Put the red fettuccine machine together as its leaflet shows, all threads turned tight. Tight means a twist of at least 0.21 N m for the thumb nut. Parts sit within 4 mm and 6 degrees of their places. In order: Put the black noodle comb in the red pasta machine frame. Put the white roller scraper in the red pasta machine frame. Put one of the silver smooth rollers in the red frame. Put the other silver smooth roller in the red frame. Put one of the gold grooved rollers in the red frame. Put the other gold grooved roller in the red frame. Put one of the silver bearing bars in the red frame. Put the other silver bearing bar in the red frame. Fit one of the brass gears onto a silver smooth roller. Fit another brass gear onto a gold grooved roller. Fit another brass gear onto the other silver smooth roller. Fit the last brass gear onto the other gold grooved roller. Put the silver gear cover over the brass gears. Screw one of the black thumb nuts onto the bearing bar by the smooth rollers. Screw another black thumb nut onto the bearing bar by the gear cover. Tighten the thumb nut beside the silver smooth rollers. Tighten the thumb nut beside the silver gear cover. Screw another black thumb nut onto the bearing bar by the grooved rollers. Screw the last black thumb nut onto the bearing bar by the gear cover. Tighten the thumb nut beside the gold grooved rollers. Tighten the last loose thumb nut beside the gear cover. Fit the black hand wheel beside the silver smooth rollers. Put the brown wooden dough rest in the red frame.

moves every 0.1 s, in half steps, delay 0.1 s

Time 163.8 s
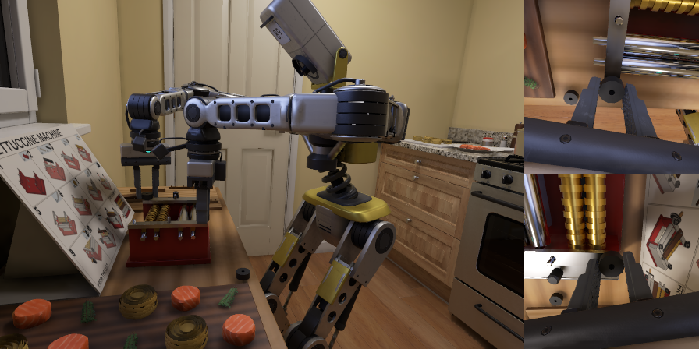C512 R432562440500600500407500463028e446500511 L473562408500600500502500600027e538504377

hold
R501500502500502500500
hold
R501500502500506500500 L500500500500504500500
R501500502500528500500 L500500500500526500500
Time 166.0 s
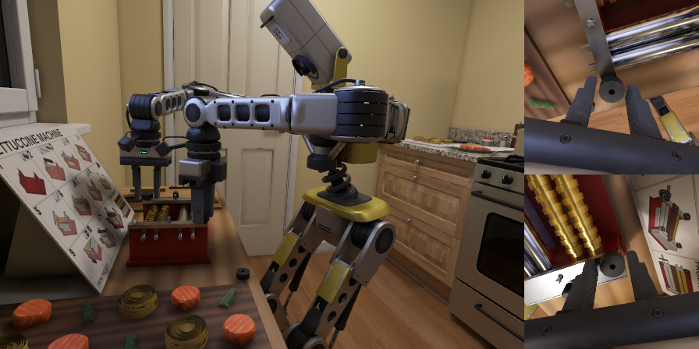C512 R432561441499600500400499493035e446499511 L473561407500600500531500595035e538504377

R507466512500452500500e498482514 L522462489500454500500
R513482523500424500500e493488528 L535480481500428500500
R519496535500410500500e489496538 L545498473500412500500
R524508545502404499500e488504547 L547516469502406499504
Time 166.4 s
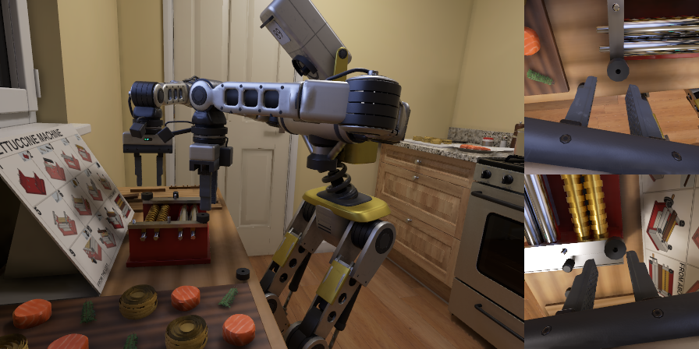C512 R433554443499600500408499461035e445496515 L477554405500600500501500600035e543500375

R526516548502402499500e489508551 L543528470502406499500
R526518548500402500504e489512548 L539536473500406500500
R525520546500402500500e492510549 L536540475500404500500
R525522546502402499500 L533546477500404500500
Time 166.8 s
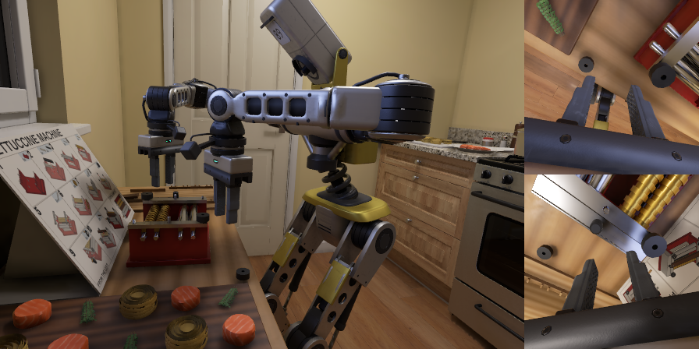C512 R439557453500600499457499410039e443497525 L486559399500600500436499577039e553502371

R525522546502402499500 L530550480500406500500e531514491
R525522546500402500500 L527552482499410498500e527516492
R526524548500402500500 L523552487500416500500e519518495
R526528548503402500500 L517546492500430500500
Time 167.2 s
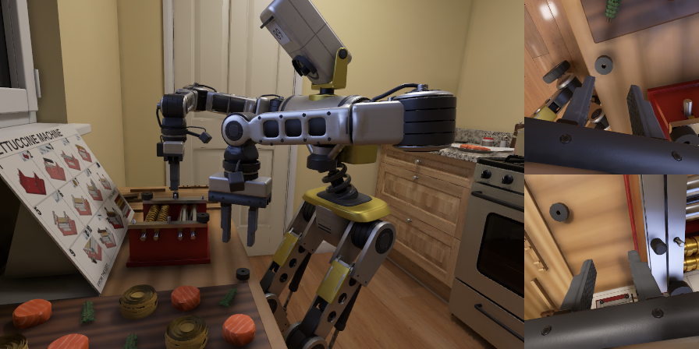C512 R444562463500600499528499404039e441500535 L493570395500600500402500518039e560506369

R525528546503402500500 L509534496500448500500
R525528546500402500500e503512540 L502518499500468500500
R526532548500402500500e505510539 L502508499500486500500
R524536545502406499500e505512536 L500502500500496500500
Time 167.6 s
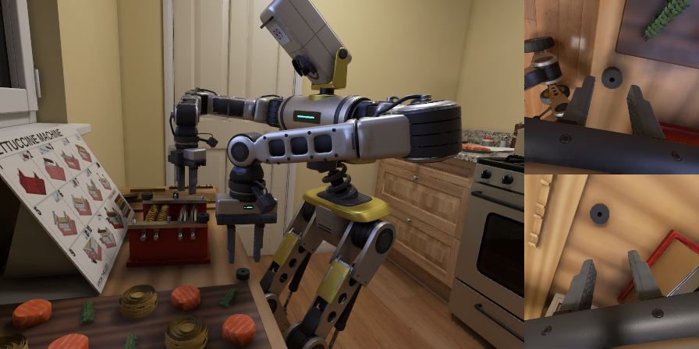C512 R450568473500600500585500448039e442503545 L495577393500600500403500477039e562508368

R521538537502414499500e505516529
R512532526500428500500e504514522
R506526515500444500500
R503518508500464500500
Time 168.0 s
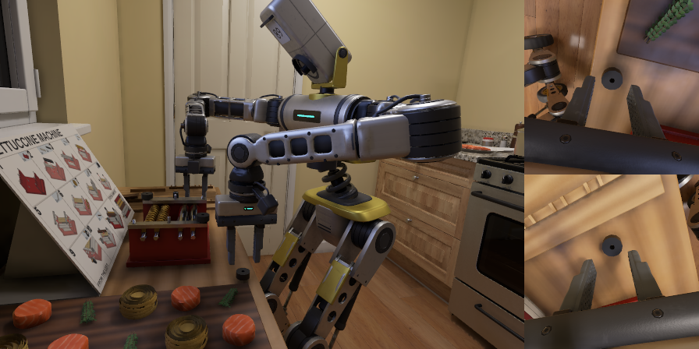C512 R454575481500600500600500509039e443506551 L495578393500600500403500475039e562508368

R501508502
hold
hold
R500514500 L500516500
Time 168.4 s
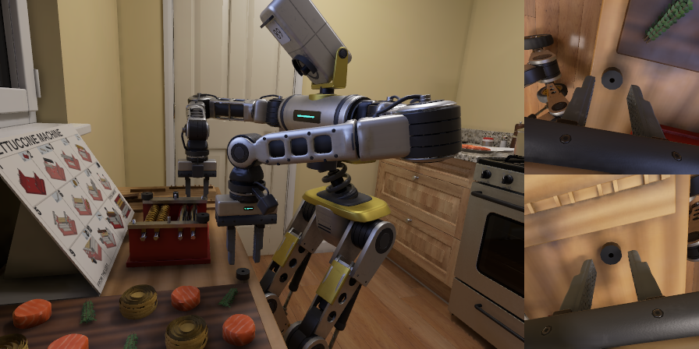C512 R454578482500600500597500525039e443507552 L495578393500600500403500476039e562509369

R499530498502500499500 L500530500
R499536498 L500536500
R500530500 L500532500
R500522500 L500522500
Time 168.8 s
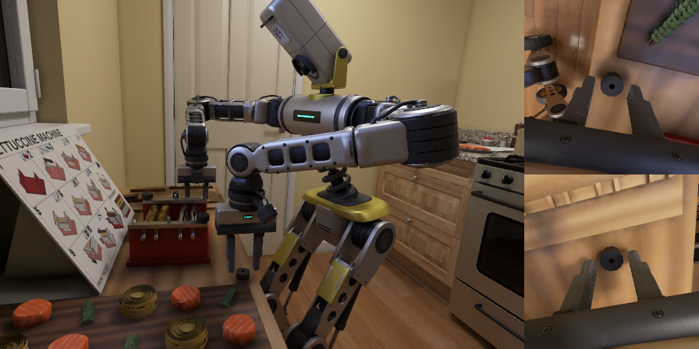C512 R454583482500600500597499525039e443510551 L495583393500600500403500476039e561511369

R500514500 L498512501
hold
L500502500
R500500500500500500461 L502500499500500500461
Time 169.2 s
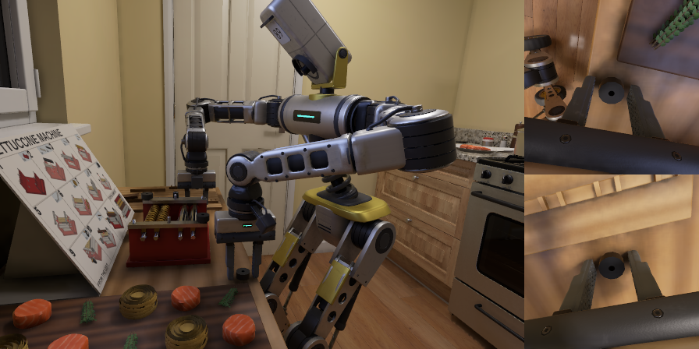C512 R454586482500600500597500525039e443511550 L495586394500600500403500476039e560512369

hold
hold
hold
hold
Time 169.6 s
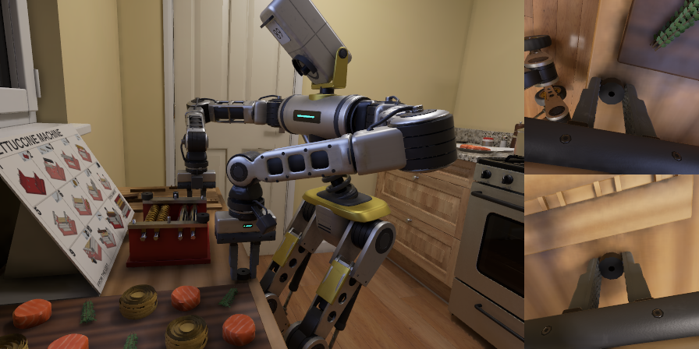C512 R454586482500600500597500525026e443511550 L495586393500600500403500476027e561512369

hold
R500484500 L500486500
R500468500 L500470500
R500454500 L500454500
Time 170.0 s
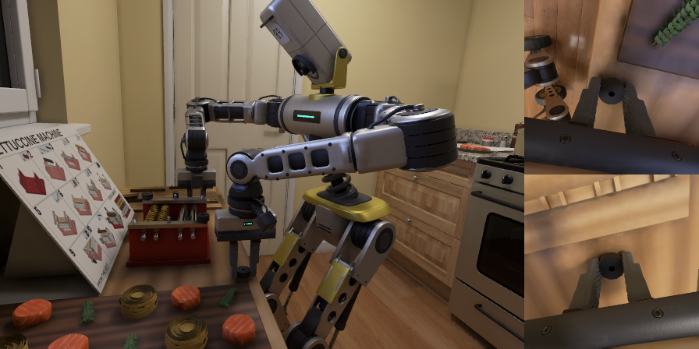C512 R454584482500600500597500525026e443511551 L495584393500600500403500476027e561512369

R500448497500494500500 L498448501500494500500
R504450489500464500500e499472496 L492450499500464500500
R507454480500432500500e497472477 L482456496500432500500
R511458464500410500500e495476464 L466460495499410498500
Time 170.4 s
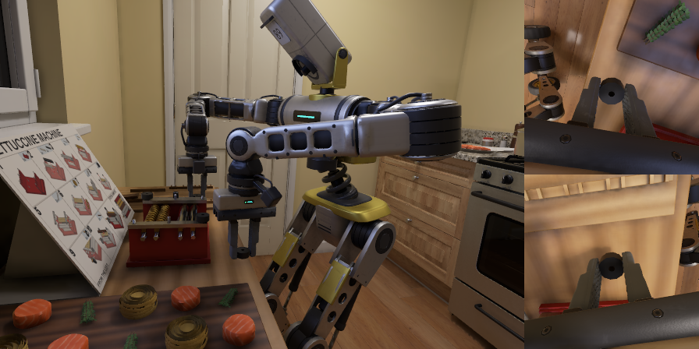C512 R455573481500600500591500542026e443506551 L494573393500600500409500458027e562508369

R512460453500398500500 L453458498498400501500
R514464449500394500500 L446462498497394502500e455476514
R516464448500394500500 L444464500497394502500
R516468448500394500500e499486446 L442468504498394501500
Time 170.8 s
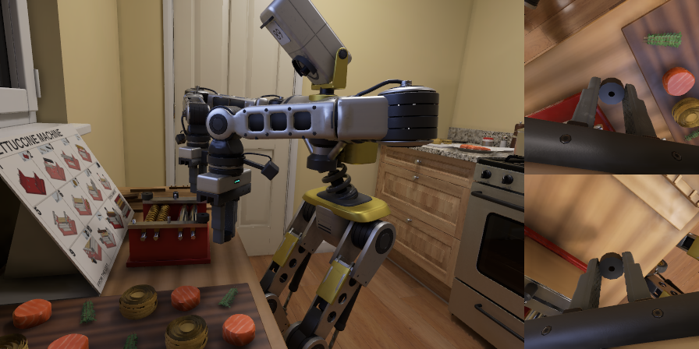C512 R458565471500600501538499593026e442502542 L484565393500600498462498407027e554504371

R516470448500392500500e500488450 L441470505500394503500
R516472448497392500500e502492450 L444474505498394504500
R517476449497392500500e505490451 L445476507500394503500
R516476448498392501500 L443478508500394503500
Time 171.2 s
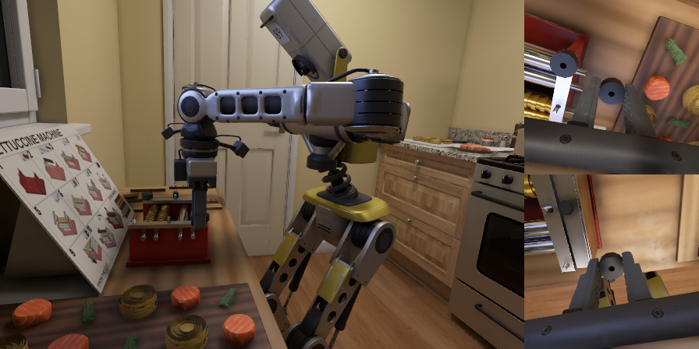C512 R461558460500600500460500591026e442500530 L472559394500600498539498408027e543500375

R514478449500394500500 L442480509500392503500
R513488455500402500500 L442480514501392504500
R511496462500410500500 L442482514501394504500
R508504474500430500500e507500472 L442486514500394503500
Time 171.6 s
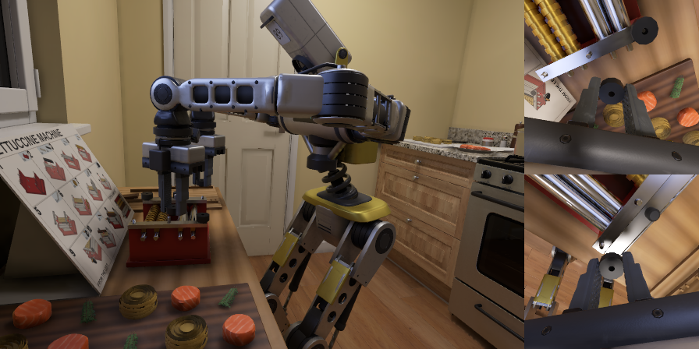C512 R464555449500600500408500539026e443499519 L459554396500600498593500464027e532498382

R505510486500450500500 L441488515501394502500
R502508496498474501500 L441492515501394502500
L444498515501394502500
R500500500500498500500 L452508514501400502500
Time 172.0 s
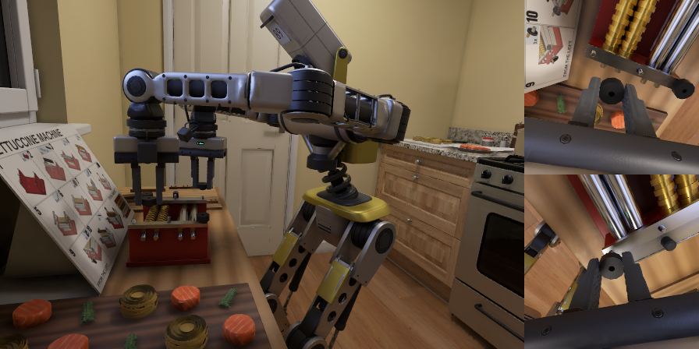C512 R465556447500600500400500508026e444500515 L446552399500600499591500542027e520498393

L461514512501412502500
L475518507501432502500
L488518504500452500500
L497512500500474500500
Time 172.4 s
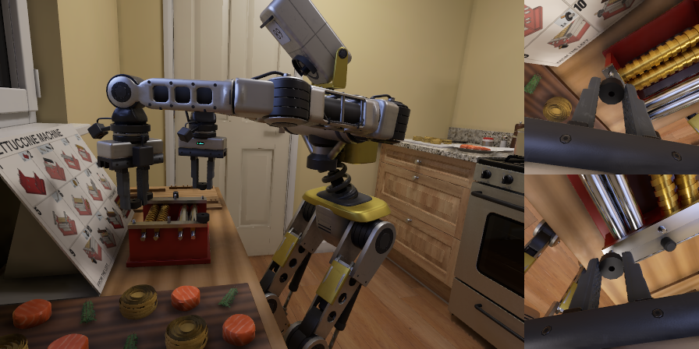C512 R465556447500600500400500508026e444500515 L439555401500600500552500585027e512500404

hold
L500500500500498500500
L500500500
R498502501500498500500 L500502500500498500500
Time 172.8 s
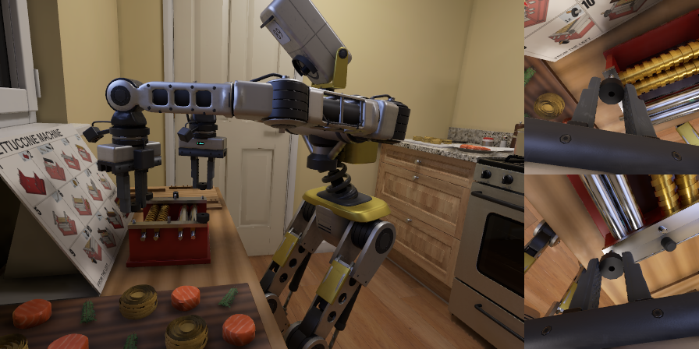C512 R465556446500600500400500508026e444500515 L439556401500600500545500589027e511501404

R498512501499488498500 L500512500500488500500
R500524500499478498500 L500522500500478500500
R500524500500474500500 L499524498500474500500
R501520502500476500500 L500520497500474500500
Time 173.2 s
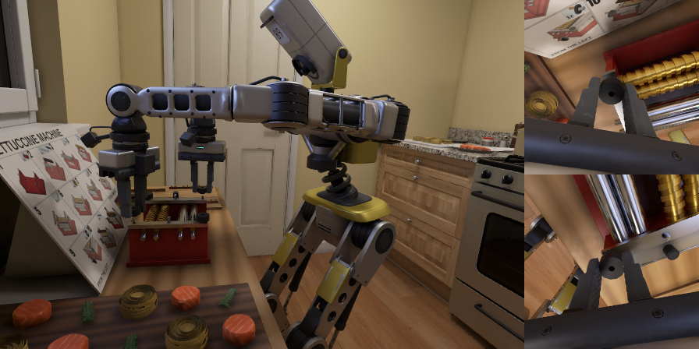C512 R465559447500600500400500497026e444502516 L439559401500600500535500594027e511502404

R501516502500486500500 L500516500500484500500
R500512500500504500500 L500514500500502500500
R500506500500548500500 L500508500500548500500
R500506500500594500500e500496503 L502506499500594500500
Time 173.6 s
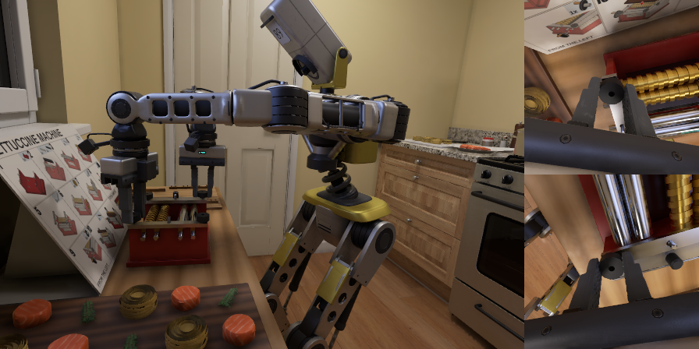C512 R465562447500600499400500494026e444503516 L439562401500600500532500595027e511504404

R500506500502616499500 L500506500500618500500
R500506500502622499500 L500506497500622500500
R498506501500622500500e500496503 L499506498500622500500
R500506500500622500500 L500506497500622500500
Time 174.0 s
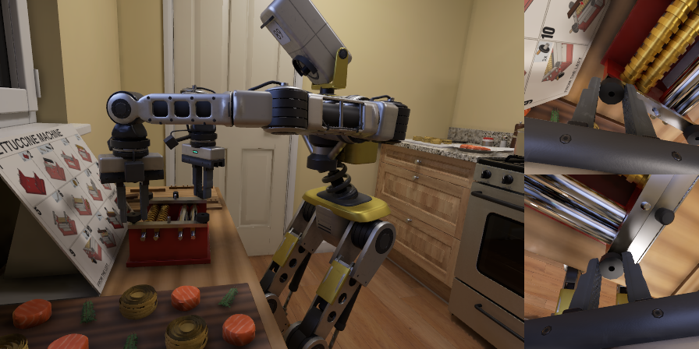C512 R465562447500600500429500571026e444503516 L439562401500600500592500540027e511505404

R500506500502622499500e500494503 L500506497500622500500
R500506500500622497500 L500506497500622500500
R500506500500622500500 L499506498500622500500
R500506500500622500500e500494503 L499506498500622500500
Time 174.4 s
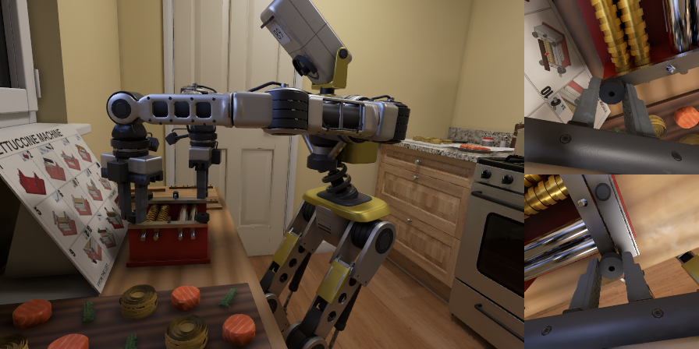C512 R465562447500600500510500599026e444501516 L439562401500600500588500453027e511505404

R500506500500622497500 L499506498500622500500
R500506500499622498500e502492499 L499506498500620500500
R500506500500622500500 L499506498500620500500
R500506500502622499500 L499506498500622500500
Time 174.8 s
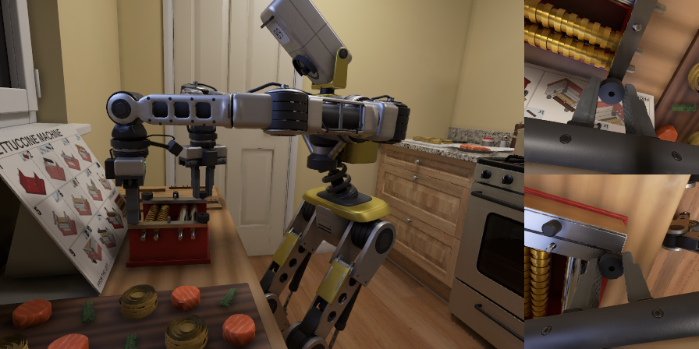C512 R465562447500600500584500554026e444500516 L439562401500600500520500402027e511505404

R500506500500622497500e502492499 L499506498500622500500
R500506500500622500500 L499506498500622500500
R500506500500622500500 L499506498500622500500
R500506500499622498500e502492499 L500506500500622500500
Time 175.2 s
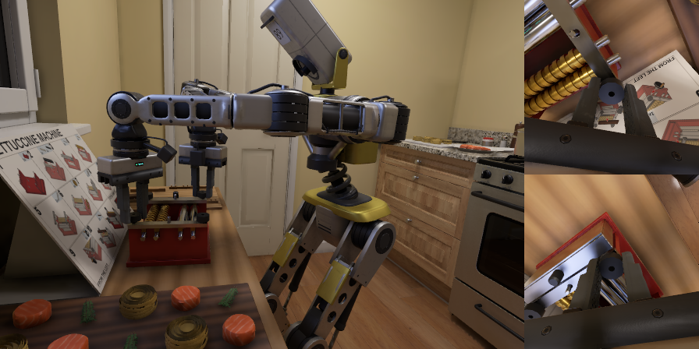C512 R465562447500600500595500469026e445498515 L439562401500600500436500423027e511506404

R500506500499622498500 L500506500500622500500
R500506500499620498500 L500504500500622500500
R500504500499622498500e503488498 L500504500500622500500
R500504500499622498500 L500504500502622499500
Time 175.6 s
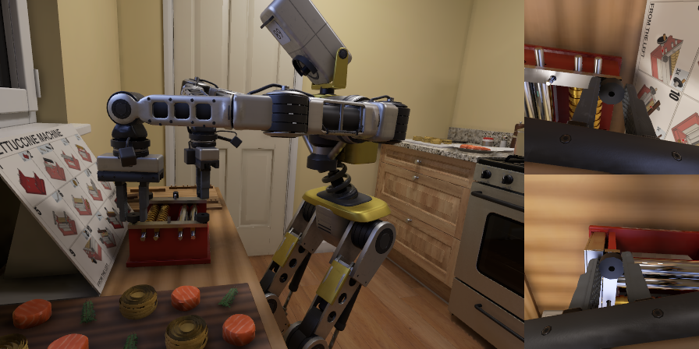C512 R465562447500600500536500407026e445496515 L439562401500600500400500502027e511506404

R500504500499622498500 L500504500502622499500
R500504500499622498500 L500502500500622500500
R500504500500622500500e503488498 L500502500500622500500
R500504500500614500500 L500502500500614500500
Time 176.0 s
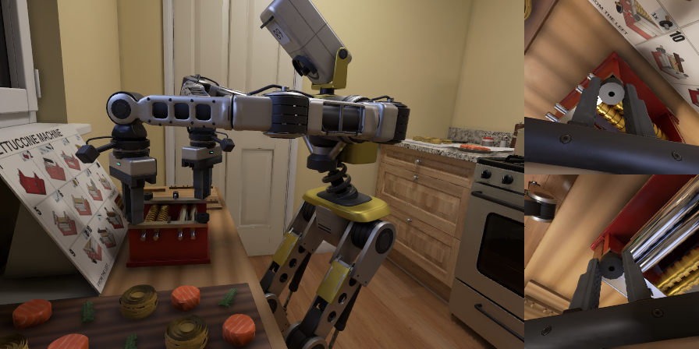C512 R465562447500600500449500414026e445494515 L439562401500600500439500579027e511506404

R500504500500572500500 L500502500500570500500
L500502500500526500500
R500502500500506500500
hold
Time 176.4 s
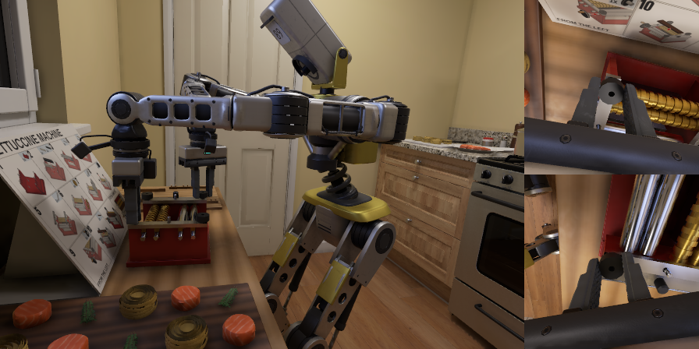C512 R465562447500600500418500442026e446492515 L439562401500600500478500598027e511507404

hold
R500502500500450500510e500502500 L500502500500450500510
R500502500500402500509 L500502500500400500507
R500502500500382500500 L500500500500382500500
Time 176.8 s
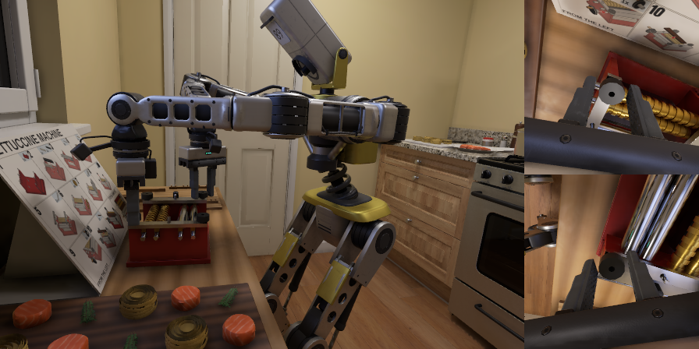C512 R465562447500600500434500424036e446492515 L439562401500600500455500589037e511507404

R498500501500382500500e497510502 L499500498500380500500
R498500501500380500500 L500500500500380500500
R500500500500380500500 L498500501500380500500
R500500500500380500500e499508498 L500500500500380500500
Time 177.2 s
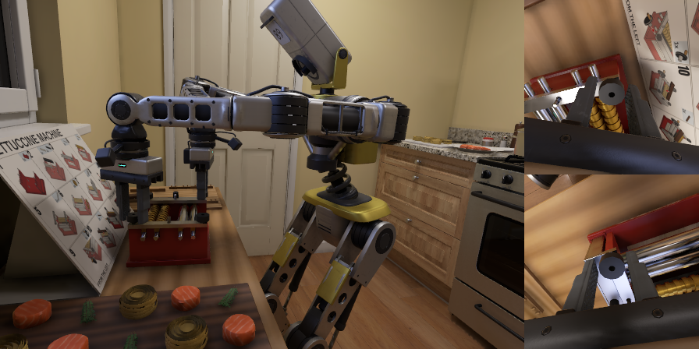C512 R465562447500600500517500401035e445495515 L439562401500600500402500521034e511507404

R500500500500382500500 L500500500500382500500
R500500500500382500500 L500500500500382500500
R500500500500380500500 L498500501500380500500
R499500498500380500500e498508501 L500500500500380500500
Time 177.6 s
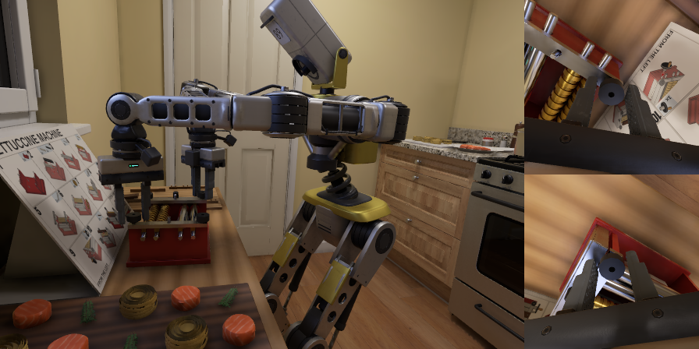C512 R465562447500600500587500451035e445497516 L439562401500600500422500437034e511506404

R500502500500382500500 L500500500500380500500
R500500500500382500500e500504497 L500500500500380500500
R500500500498380501500 L500500500500380500500
R500500500498380501500 L500500500500382500500
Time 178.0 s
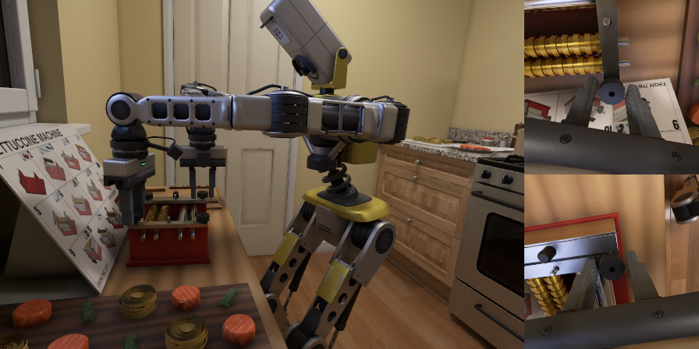C512 R465562447500600500593500536035e444499516 L439562401500600500500500400034e511506404

R500500500500380500500e500504497 L500500500500382500500
R500500500500382500500 L500500500499380498500e502492503
R500500500500382500500 L502500499499380498500
R501502502500380500500 L500500500500380500500
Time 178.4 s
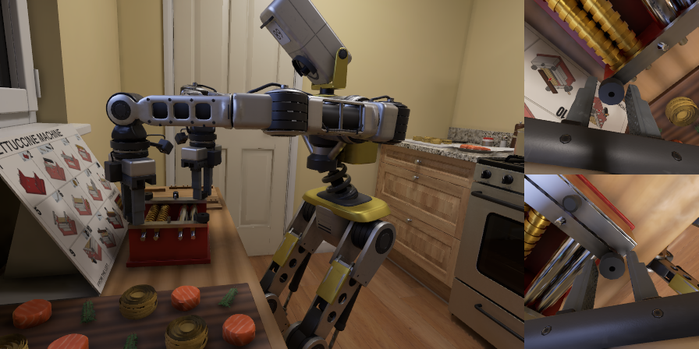C512 R465562447501600500530500595035e444500516 L439562401500600500578500437034e511505404

R500500500498380501500e498504504 L500500500500380500500
R500500500498380501500 L500500500500380500500
R500500500500380500500 L498500501500382500500
R500502500500382500500e500504500 L500502500500382500500
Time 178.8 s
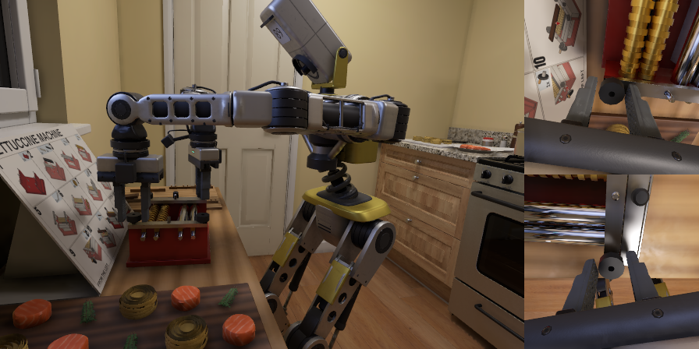C512 R465562447500600500445500583035e444502516 L439562401500600500598500521034e511504404

R499500498498382501500 L500500500500380500500
R500498500498380501500 L500500500500380500500
R500500500500396500466 L500500500502396499466
R500500500500480500500e500498500 L500500500502480499500
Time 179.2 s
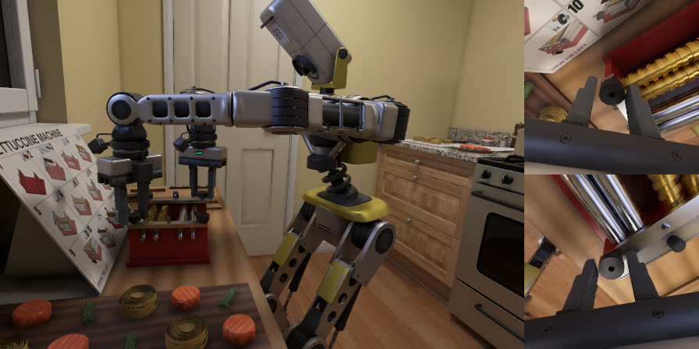C512 R465562447500600500401500511035e444504516 L439562401500600500547500588031e511504404

R500500500500568500500 L500500500500568500500
R500500500500612500500e502492496 L500500500500612500500
R500500500500620500500 L502500499500620500500
R500500500500620500500 L502500499500620500500
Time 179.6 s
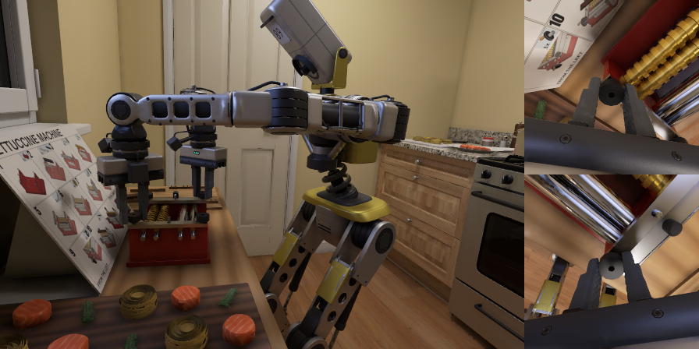C512 R465562447500600500417500555026e444503516 L439562401500600500582500557027e511505404

R500500500502620499500e502492496 L499500498500620500500
R498500501502620499500 L499500498500620500500
R500500500500620500500 L499500498500620500500
R500500500500620500500e500492503 L499500498500620500500
